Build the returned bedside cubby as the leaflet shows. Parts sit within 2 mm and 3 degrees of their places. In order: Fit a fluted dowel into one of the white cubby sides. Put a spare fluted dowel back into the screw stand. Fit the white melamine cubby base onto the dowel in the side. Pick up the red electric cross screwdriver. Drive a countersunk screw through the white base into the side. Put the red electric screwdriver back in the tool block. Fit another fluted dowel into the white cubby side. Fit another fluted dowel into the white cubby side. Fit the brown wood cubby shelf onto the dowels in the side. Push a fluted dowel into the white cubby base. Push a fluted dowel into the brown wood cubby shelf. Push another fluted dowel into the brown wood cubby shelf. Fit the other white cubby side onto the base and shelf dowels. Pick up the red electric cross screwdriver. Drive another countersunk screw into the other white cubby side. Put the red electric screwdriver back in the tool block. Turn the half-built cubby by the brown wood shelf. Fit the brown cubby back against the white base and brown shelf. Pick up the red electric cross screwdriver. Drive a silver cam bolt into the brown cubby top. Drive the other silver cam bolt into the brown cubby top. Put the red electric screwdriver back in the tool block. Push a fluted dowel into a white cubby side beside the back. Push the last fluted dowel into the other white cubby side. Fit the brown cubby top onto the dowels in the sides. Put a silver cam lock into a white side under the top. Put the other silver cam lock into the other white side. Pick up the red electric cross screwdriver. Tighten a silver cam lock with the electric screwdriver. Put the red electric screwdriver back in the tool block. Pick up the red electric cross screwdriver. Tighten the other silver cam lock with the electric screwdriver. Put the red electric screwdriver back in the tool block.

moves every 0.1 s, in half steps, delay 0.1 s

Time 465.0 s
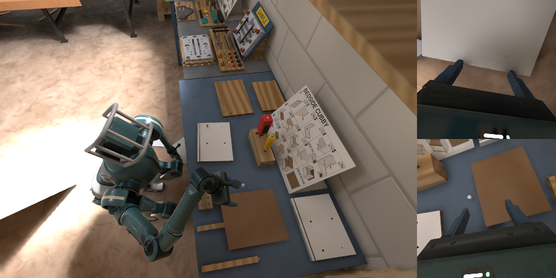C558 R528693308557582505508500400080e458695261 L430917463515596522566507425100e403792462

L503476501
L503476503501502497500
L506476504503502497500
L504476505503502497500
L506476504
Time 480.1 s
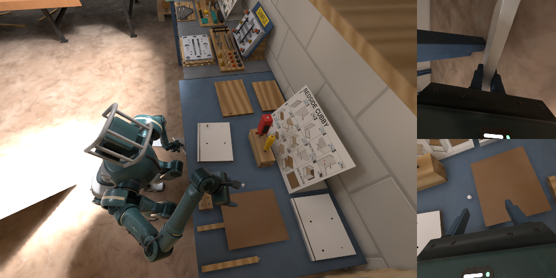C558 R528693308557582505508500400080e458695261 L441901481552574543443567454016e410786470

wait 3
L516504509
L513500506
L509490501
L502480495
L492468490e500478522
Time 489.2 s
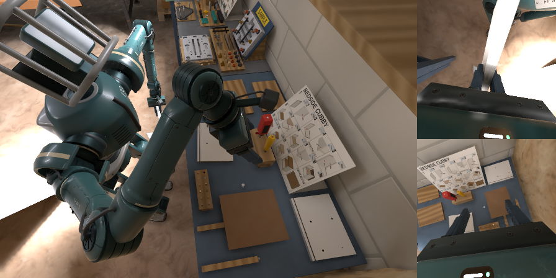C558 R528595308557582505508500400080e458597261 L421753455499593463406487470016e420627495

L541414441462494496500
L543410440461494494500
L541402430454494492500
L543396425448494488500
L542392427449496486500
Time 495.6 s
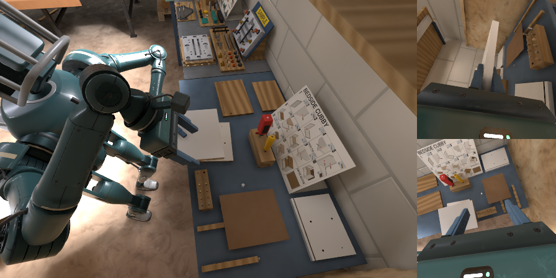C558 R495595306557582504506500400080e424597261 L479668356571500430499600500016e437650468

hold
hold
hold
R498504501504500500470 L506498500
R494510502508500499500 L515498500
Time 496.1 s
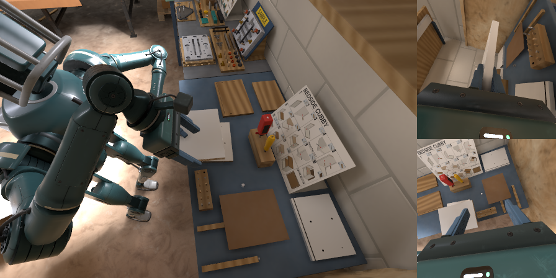C558 R495595306557582505506501400076e424597260 L479668356571500430499600500016e438650468

R491522506519502499500 L539500502
R487536510532504498500 L562500503501498497500
R481552512544506497500 L585500503502496495500
R477558513554506496500 L596502503e518494480
R475560514559506496500 L592502504500496496500
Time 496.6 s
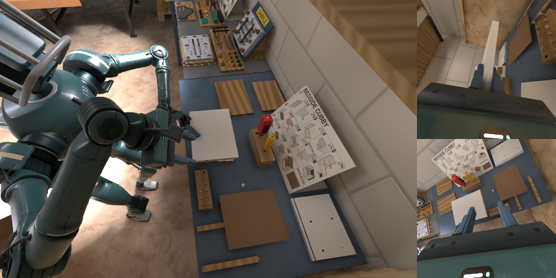C558 R490607309560574532502538408050e419610248 L500669357572500431500600501016e440649466

R475562514559506496500 L578500506501496497500
R474562515559504496500 L551500503501496497500
R473558513559504496500 L529498502
R473556513559506496500 L511498500
R475556512559506496500 L503496501
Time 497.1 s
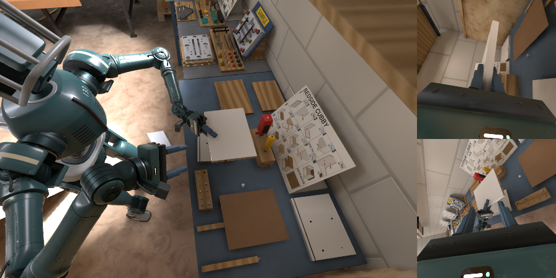C558 R484622312564549559499577437050e402631233 L510670357573500432501600501016e443649462

R474558510559506496500
R475556508557506497500
R475556508557504497500
R477556507552504496500
R484550504538504498500
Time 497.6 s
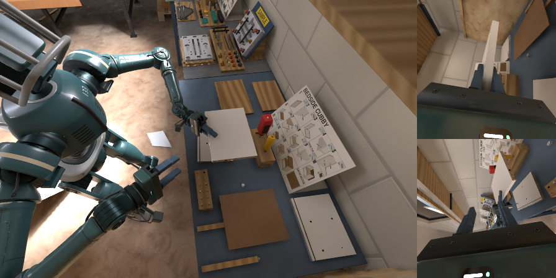C558 R477637314568512572499599484050e381640228 L510670358574500432501600501016e442649463

R491544504521504498500
R493542505514502499500
R497544508513500499500
R507556512508500499500
R520558524504500499500
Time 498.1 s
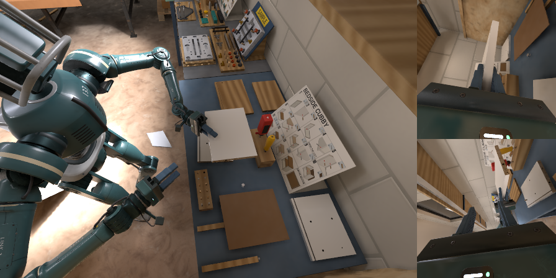C558 R477650315570501572500600499050e379653230 L510670358574500432501600501016e442649463

R536540535
R543520543
R540508540
R532502531
R517500517
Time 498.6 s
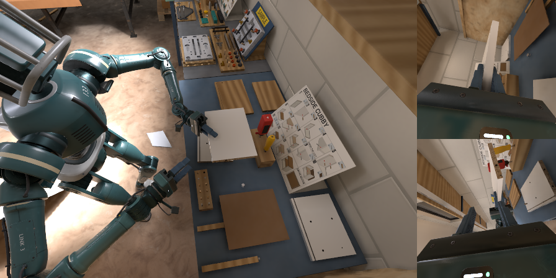C558 R487656326570500572500600500050e395652233 L510670358574500432501600501016e442649463

R507500506
hold
R500500500
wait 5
R498498501
hold
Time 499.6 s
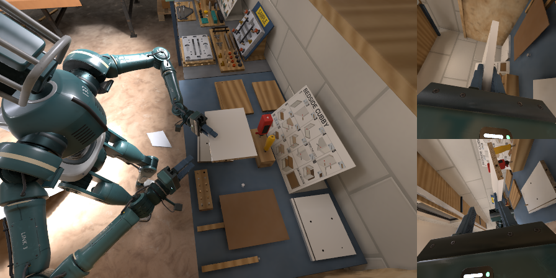C558 R488656326570500572500600500050e397650234 L510670358574500432501600501016e442649463

L502496499
hold
hold
R495498498500498500500 L492498497501502497500
R491498493500496500500 L484498493501506497500
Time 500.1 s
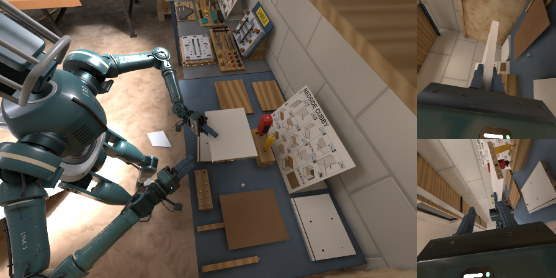C558 R487656327569500572500600500050e396651234 L510670358573500432501600501016e443649462

R487500488500492500500 L477498492499508498500
R484500481500492500500 L473496491499510498500
R481502475500492500500 L470496490499510496500
R481496480500490500500 L472496490497510497500
R480498478500490500500 L468498489497512499500e496500506
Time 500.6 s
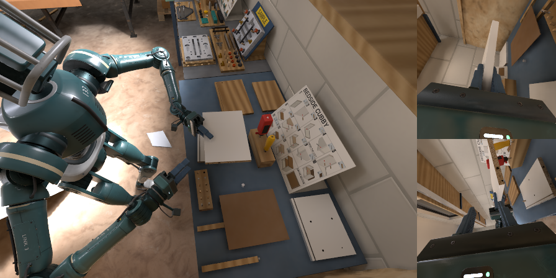C558 R483656322564501577500600500050e387665236 L504670355568500426501600501016e441651464

R464500458502482499500e456536509 L438498479499522498500e490502513
R444500434502470499500e442540512 L406496470499532498500
R434498425502464499500e448540516 L394498471499536498500
R436496431502466499500e466540522 L399498478501534497500
R454500460500472500500e488528518 L421498486501526497500
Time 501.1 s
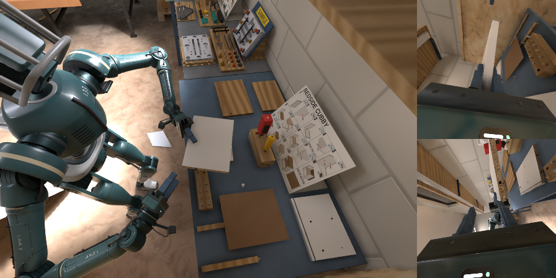C558 R469656305543500590500600500050e374674239 L480670349544500410500600500016e436653469

R474500493500480500500 L446496489499518498500
R496500527500488500500 L472498494499510498500
R512500551500494500500 L488498498
R516498550
R512500536
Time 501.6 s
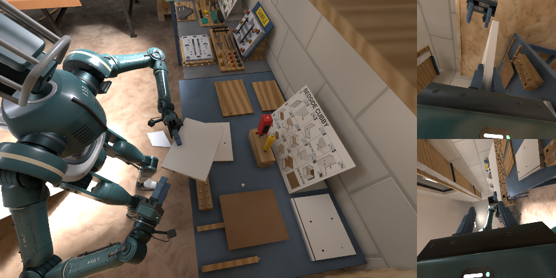C558 R467656310533500594500600500050e380678242 L473670348536501407500600501016e434655470

R506500519
hold
hold
hold
R501506502
R502514506
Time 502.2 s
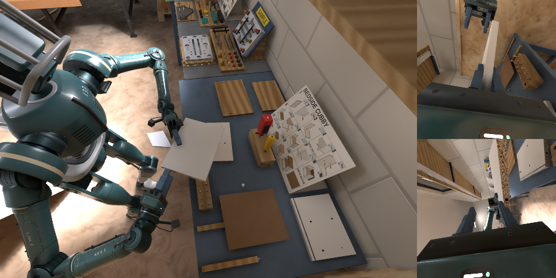C558 R469656314533500594500600500050e381678243 L473670348536501407500600501016e434655470

R505532513502500499500
R507548519
R508550520503500501500
R509542522
R511526532
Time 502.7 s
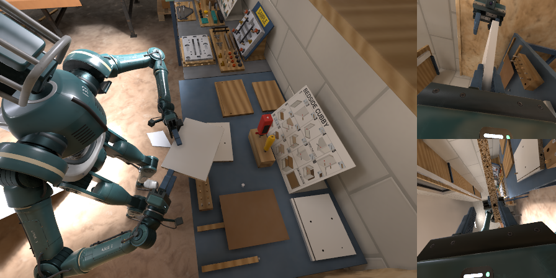C558 R470666318533498594500600502050e381684249 L473670347536501407500600501016e434655470

R514510540
R517502547
R519498553
R520498555e535506516
R520498555e535504516
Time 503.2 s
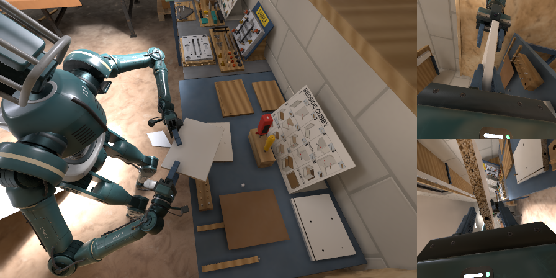C558 R475668330533498594500600502050e389687254 L473670347536501407500600501016e434655470

R517498547e529504519
R513498538499500498460e522504517
R507500523500500500460e513502510
R504500509500502500460
R500500504500500500463
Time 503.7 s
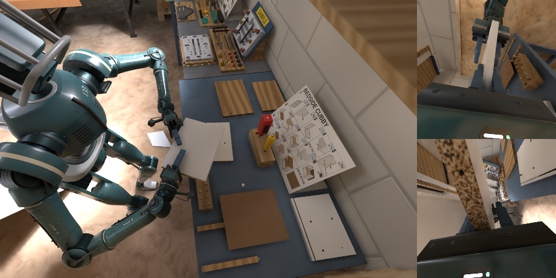C558 R479668340533498594500600502032e394688257 L473670348536501407500600501016e433655471

L497496497
hold
hold
hold
L497498499500502500526
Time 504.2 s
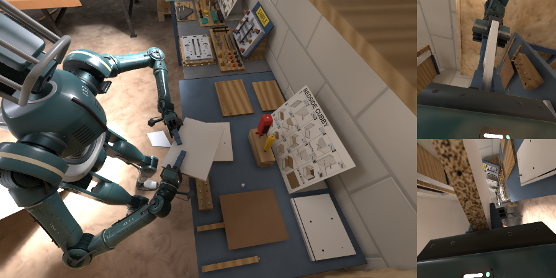C558 R479668340533498594500600502016e395688257 L473670348536500407500600500016e433655471

L493498509
L487500527
L477502550
L472502569e438486555
L468500582e441450558
